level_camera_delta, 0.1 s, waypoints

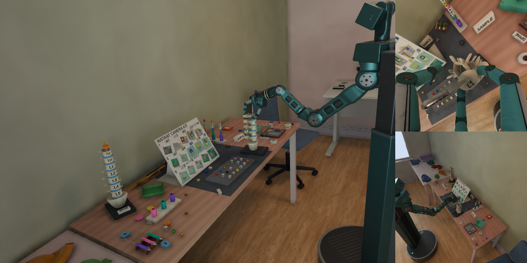R 277 578 1831, -47 84 27, 82 53 -21, 60, tips 0 -50 152, 38 22 153, -19 11 153. Base. Camera 841, -4 33 94, 99 12 0

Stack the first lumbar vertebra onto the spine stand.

R500500500501499500502t500497500i500500500m500500499 B499500500
